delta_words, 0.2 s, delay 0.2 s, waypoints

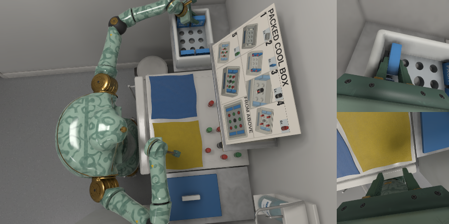R -48 1126 46, 0 100 0, 5 0 -100, 50. L 154 1177 773, 67 74 9, 8 4 -100, 24. Base. Camera 1277, 0 98 21, 100 0 0

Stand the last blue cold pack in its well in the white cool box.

R right 0 tipaway 0 L down 5 away 1 tipaway 0 close 24 B500500500
